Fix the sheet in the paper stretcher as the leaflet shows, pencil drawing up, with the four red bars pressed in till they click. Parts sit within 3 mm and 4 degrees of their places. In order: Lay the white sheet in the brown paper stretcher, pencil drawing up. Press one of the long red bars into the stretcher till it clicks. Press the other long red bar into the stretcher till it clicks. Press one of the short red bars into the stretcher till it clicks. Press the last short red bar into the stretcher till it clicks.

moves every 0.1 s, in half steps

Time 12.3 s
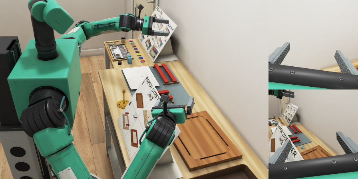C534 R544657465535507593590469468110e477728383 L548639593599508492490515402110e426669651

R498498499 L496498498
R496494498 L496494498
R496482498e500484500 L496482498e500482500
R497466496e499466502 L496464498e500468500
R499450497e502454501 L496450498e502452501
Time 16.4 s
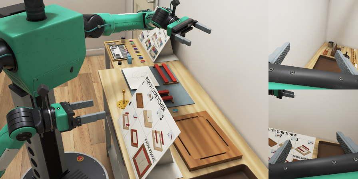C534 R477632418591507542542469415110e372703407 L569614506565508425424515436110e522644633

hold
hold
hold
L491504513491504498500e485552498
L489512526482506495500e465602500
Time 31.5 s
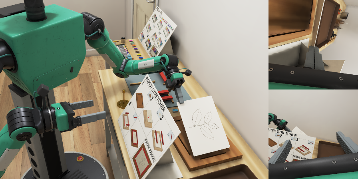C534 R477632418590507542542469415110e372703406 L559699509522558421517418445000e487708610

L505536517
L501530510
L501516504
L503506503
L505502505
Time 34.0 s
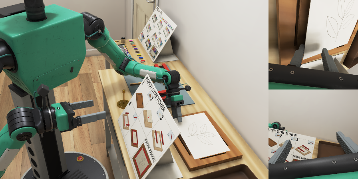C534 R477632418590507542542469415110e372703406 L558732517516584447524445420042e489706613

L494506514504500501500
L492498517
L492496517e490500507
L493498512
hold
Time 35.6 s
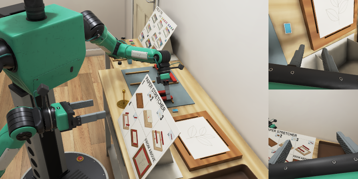C534 R477632418590507542542469415110e372703407 L548717547517583446484449416042e473691639

L476502600506532478500e425468542
L482500600507532479500
L488502599507532479500
L496502599506532478500
L500500598506532478500
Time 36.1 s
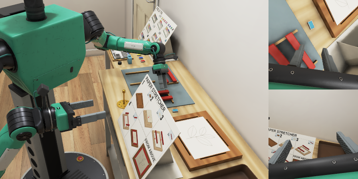C534 R477632418590507542542469415110e372703406 L545718572516582444451458424042e455683648

L505500600506532478500
L508500602507532479500
L512500603507532479500
L518500601508534477500
L523500604506534478500
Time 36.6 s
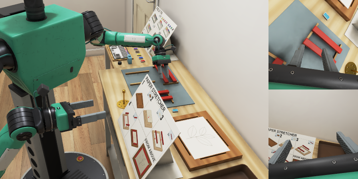C534 R477632418590507542542469415110e372703406 L549718599516581443424473441042e449679651

L527500605506532478500
L532500605506532478500
L533500605506532478500
L533498603507530479500
L531498595507528481500
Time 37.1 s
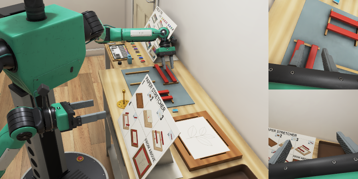C534 R477632418590507542542469415110e372703406 L558718626515580441407491465042e456675653

L525498574506522484500
L518498551505516488500
L507500525
L500498508
hold
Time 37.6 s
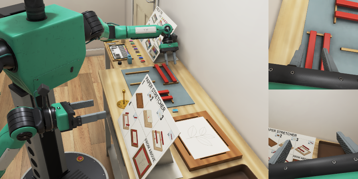C534 R477632418590507542542469415110e372703406 L562718637514580441403500476042e462673654

L498498499500500500500
L498502499
L500526494
L503552487
L504568486502498501500
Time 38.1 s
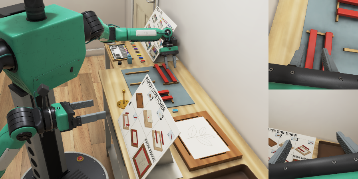C534 R477632418590507542542469415110e372703406 L563726636514580441403500476042e463675653

L503566489
L500554494e508524483
L499538496
L498518499
hold
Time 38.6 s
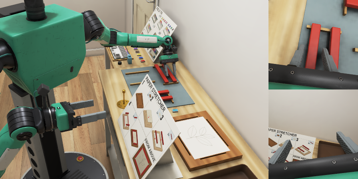C534 R477632418590507542542469415110e372703407 L563737634514580442403499476042e465679649

L498498501
hold
L498498501500500500460
L498496501500500500460
L498496501500500500470
hold
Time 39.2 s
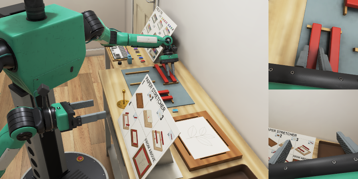C534 R477632418590507542542469415110e372703407 L563737635514581442403499476023e465679649

L498492499
L498464499
L497434497
L503410481
L509404458
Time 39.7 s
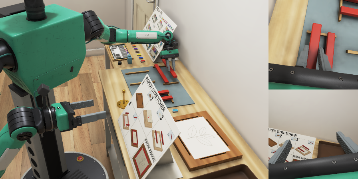C534 R477632418590507542542469415110e372703407 L564726633514581443403499475023e464675652

L520418430
L529442409498500499500
L534458397
L532466393
L534468393500498500500
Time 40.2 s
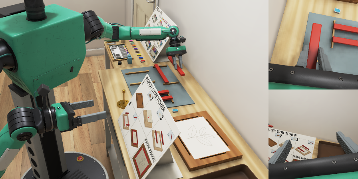C534 R477632418590507542542469415110e372703407 L571711610514580442403499476023e471673652

L534470393
L534472391498498499500
L534476391
L534480391
L534484391
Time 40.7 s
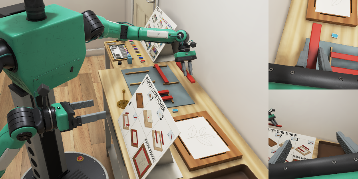C534 R477632418590507542542469415110e372703407 L580706582515580442403499474023e486669649

L533488389
L535492388498498499500
L535496388e583464469
L534498391e585458464
L529500403e579454463
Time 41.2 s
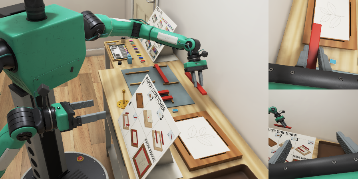C534 R477632418590507542542469415110e372703406 L589705553515580442404499473023e507659642

L525502418e564466463
L524504429e549516451
L526506422498498499500e539568431
L529512409e540586414
L534516397500498500500e543578401
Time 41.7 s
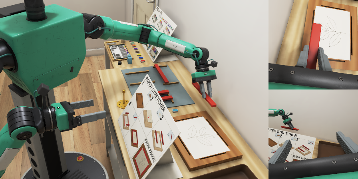C534 R477632419590507542542469415110e372703406 L596708532516580442404499473023e519666627

L534518393
L534520391499498498500
L532522393
L532528398499498498500
L530534408
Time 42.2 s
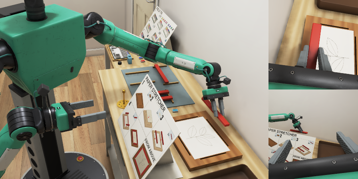C534 R477632418590507542542469415110e372703407 L605714504517580442404500472023e529678600

L520540436
L508542471
L500530494
hold
L499500502
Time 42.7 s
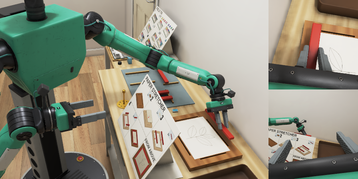C534 R477632418590507542542469415110e372703407 L608722495517580442404500471023e530682590

hold
L498500501
L499518504502498499500
L501542510504496501500
L501554510
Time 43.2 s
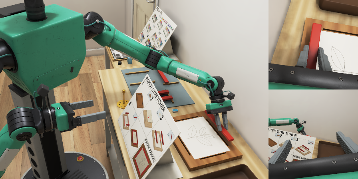C534 R477632418590507542542469415110e372703407 L608727496518581444405500470023e529683590

L502548508504498501500e493518481
L501534504
L498522501
L498510501
hold
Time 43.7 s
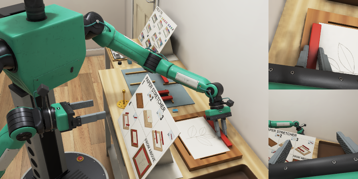C534 R477632418590507542542469415110e372703406 L609735496518582446405501470023e528686587

L497502503
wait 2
L498498501
L498498499
L497498497
L498498499496500501500
L498498499494500502500
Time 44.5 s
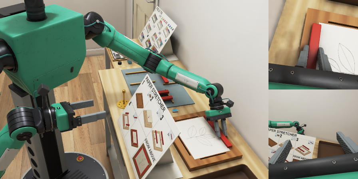C534 R477632418590507542542469415110e372703406 L609736496517582445405500470023e528686587

hold
hold
L498504501
L498514501
L498518499
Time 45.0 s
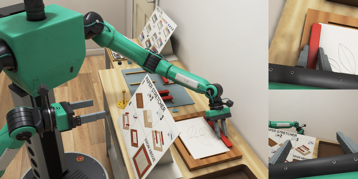C534 R477632418590507542542469415110e372703407 L609736496518580443405500470023e528687587

L498524499
hold
hold
L498514499
L498506499
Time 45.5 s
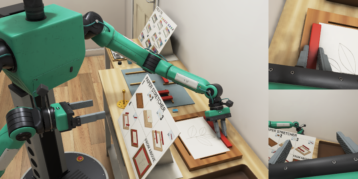C534 R477632418590507542542469415110e372703407 L609736496518580443405500470023e528687586

L498498499
L498494499
L498492499
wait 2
L496496501500500500500
hold
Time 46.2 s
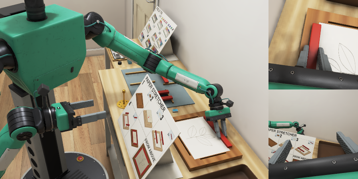C534 R477632418590507542542469415110e372703406 L609736496517581443405499470023e528687587

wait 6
L498496501500500500519
hold
hold
hold
L498490501
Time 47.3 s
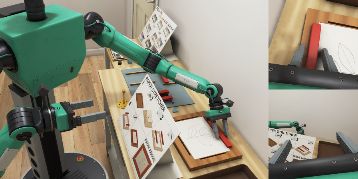C534 R477632418590507542542469415110e372703406 L609736496517581443405499470042e528686587

L498460499
L495428504
L491408525
L484412552498502499500
L475438582
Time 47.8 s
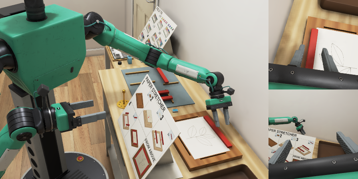C534 R477632418590507542542469415110e372703406 L608720501518580443405500470042e529680596

L468468600498502499500
L467484611496502499500e462472600
L465488614e457466599
L465490612498502501500
L464490610498502501500
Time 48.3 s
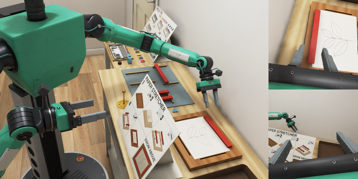C534 R477632418590507542542469415110e372703406 L600714529518579441404500471042e520671623

L463492604498502499500e449448585
L462492600498502499500e439484565
L458494603498502499500e427516552
L457498607e419528545
L454500610498502499500
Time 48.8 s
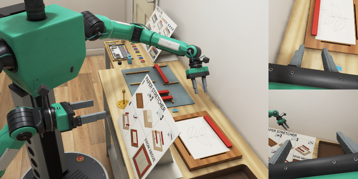C534 R477632418590507542542469415110e372703406 L591713556518577438404500472042e503667640

L452500609
L450502610498500501500
L449504608498500501500
L447504606498502499500
L444504605498502499500e420530510
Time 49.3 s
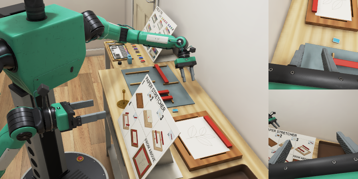C534 R477632418590507542542469415110e372703406 L579713583517575436404500474042e481673649

L442508604e424530505
L441510602498502501500e429520505
L439510602496502499500e432508509
L437512603e434504508
L435512601
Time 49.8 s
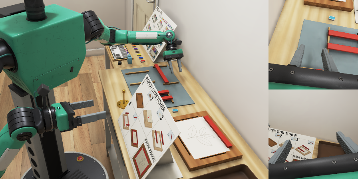C534 R477632418590507542542469415110e372703406 L565715610517572433403500475042e462678651

L436512599498502501500
L437512594
L442512589498502499500
L452508572
L466506549
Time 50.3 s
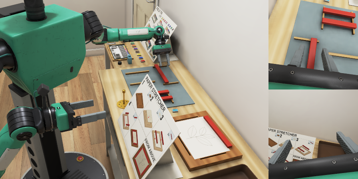C534 R477632418590507542542469415110e372703406 L551718633517571431403500476042e450677652

L480502524
L492500508
L498498501500500500500
hold
L498500499
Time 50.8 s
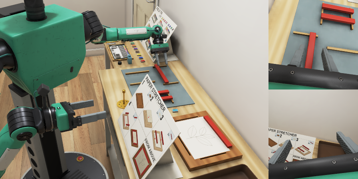C534 R477632418590507542542469415110e372703406 L549718636517571431403500476042e449676652

L500522494
L504550486
L506568484
L504570486
L500558492501498502500
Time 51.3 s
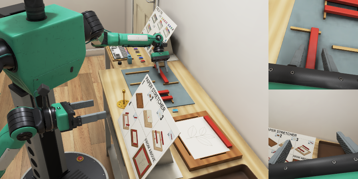C534 R477632418590507542542469415110e372703406 L550733633517571431403500476042e451681650

L499540496
L498522501500500500500
hold
hold
hold
hold
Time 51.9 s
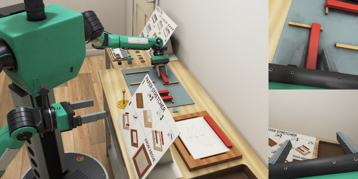C534 R477632418590507542542469415110e372703406 L550737633516571431403499476042e452683648

L498496499500500500460
L498498499500500500460
L498498501500500500473
hold
L498494501
L498470499
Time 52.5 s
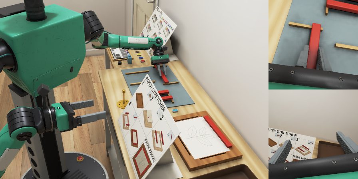C534 R477632418590507542542469415110e372703406 L550736633516571431403499476023e452683649

L497438497
L501412483500502500500e496478514
L509402466499506498500
L521414440499512498500
L529436419498518501500
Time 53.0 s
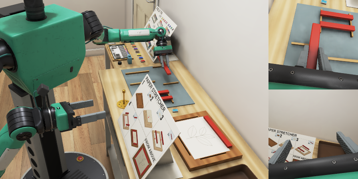C534 R477632418590507542542469415110e372703406 L553716624513571431402500482023e452677652

L533452403498520501500
L535458401500520500500
L532462398499520498500
L531464396499520498500
L529468396498516501500
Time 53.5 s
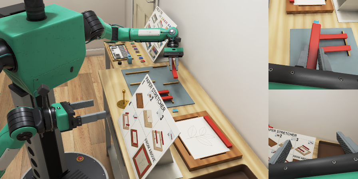C534 R477632418590507542542469415110e372703406 L562706598500571429400500500023e468674652

L529472394500514500500
L524476392499510498500
L519478389499508498500
L514484388
L512488389498502501500
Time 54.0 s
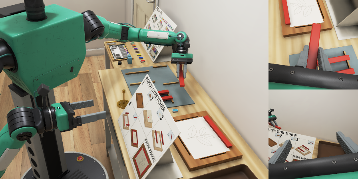C534 R477632418590507542542469415110e372703406 L568702569494571430400499507023e485671648

L510492387
L508494388498498499500
L504498387498494499500
L499502386498492499500
L495506385499490498500
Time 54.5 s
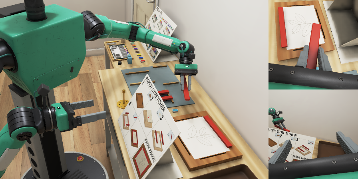C534 R477632418590507542542469415110e372703406 L569702540497571429400499504023e501666643

L493510388499488498500
L492514388498484499500e553504458
L488516389498482501500e542532449
L484520390498480501500e533556439
L482522391498478499500e526570428
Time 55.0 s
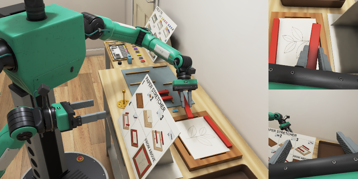C534 R477632418590507542542469415110e372703407 L566708512507571430401500489023e513669631

L480524391498478499500e517582420
L480524391498478501500
L482530397498480501500
L485536409498482501500
L490540441499486498500
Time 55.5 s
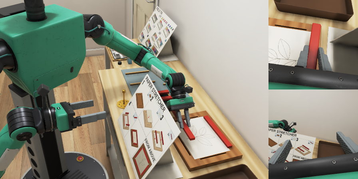C534 R477632418590507542542469415110e372703406 L562716486519570432404499472023e515689610

L492538473
L496526495
L498510501
hold
hold
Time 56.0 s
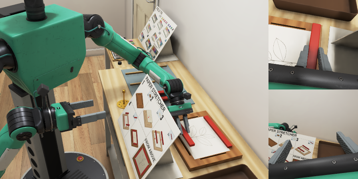C534 R477632418590507542542469415110e372703407 L561721484521570432404500470023e513693606

L499516498502500501500
L501536498
L501548496504498501500
L501548498506498500500
L501538498
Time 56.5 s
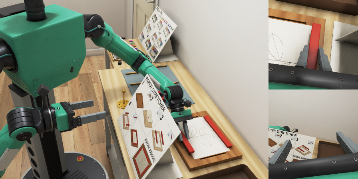C534 R477632418590507542542469415110e372703406 L562731483521573435405500470023e512696604

L499528498
L498518501
L498512501
L499506502
hold
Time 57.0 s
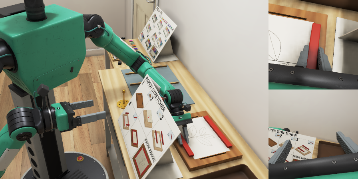C534 R477632418590507542542469415110e372703407 L562736483521573435405501470023e511697603

hold
hold
L498506501
L498514501
L498518501
L497522503
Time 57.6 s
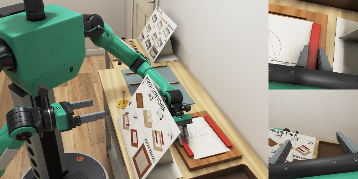C534 R477632418590507542542469415110e372703407 L562736483521572434405501470023e510697603

L497524503
L498520501
L496514501
L496504501
L496498501
L496492501
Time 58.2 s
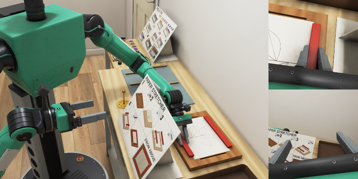C534 R478632418590507542542470415110e372703407 L562736483521572434405501470023e510698603

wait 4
L496496501500500500500
hold
hold
hold
L498498501
hold
